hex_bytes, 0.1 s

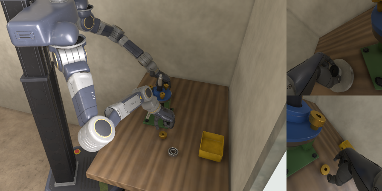R 119 749 792, 0 100 -1, 99 0 12, 32, tips 15 14 124, 15 79 125, 6 43 74, -10 40 66, -21 39 59. L 138 774 1137, 0 100 -1, -99 0 -11, 18, tips 18 -24 124, 17 -70 125, 6 -45 63, -10 -42 56, -22 -41 51. Base. Camera 821, 1 58 81, 100 -2 0

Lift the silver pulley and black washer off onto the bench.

800800800800800800AAB800800800800800800800800800800800800800800800800800800800800800F6A800800800800800800800800800800800800800800800800800800
